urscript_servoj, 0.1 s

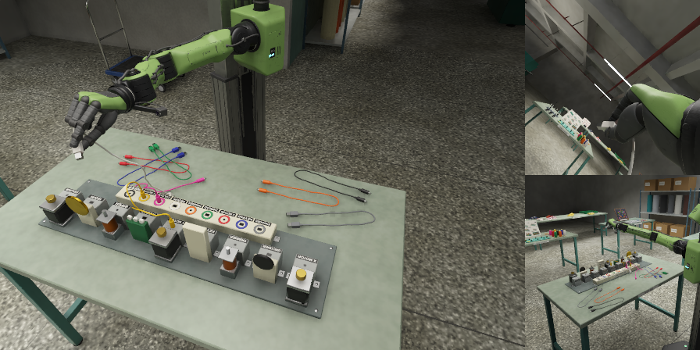R joints 16 89 58 -30 64, 426 -876 430, 30 -82 -49, 37 -37 85, 3, tips 14 34 125, 16 58 126, 6 46 62, -10 43 56. Torso joints 631. Base. Camera 1052 -982 796, -54 53 -66, 70 71 -1
servoj([0.2872, 1.5578, 1.0172, -0.5219, 1.1163])
rq_move(248)
set_thumb([0.014, 0.034, 0.125])
set_index([0.016, 0.058, 0.126])
set_middle([0.006, 0.046, 0.062])
set_ring([-0.010, 0.043, 0.056])
set_torso([0.631])
set_base([0.000, 0.000, 0.0000])

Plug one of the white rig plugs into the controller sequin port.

servoj([0.2955, 1.5530, 1.0208, -0.5305, 1.1063])
rq_move(255)
set_thumb([0.015, 0.047, 0.121])
set_index([0.017, 0.045, 0.122])
set_middle([0.006, 0.045, 0.063])
set_ring([-0.010, 0.042, 0.056])
set_base([0.000, 0.000, 0.0002])
